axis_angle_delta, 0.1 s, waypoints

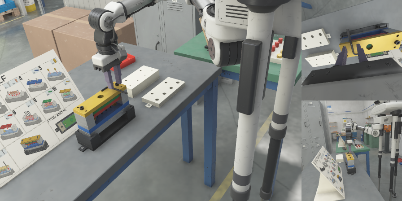R 599 131 176, 0 0 -100, 0 100 0, 30. Base. Camera -93 735 698, 55 -62 -56, -79 -61 -10

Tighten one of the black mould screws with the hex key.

position: -0.1 -0.1 1.2; rotation: -0.02 0.07 1.00 0.5
base: 0.0 0.0 0.0
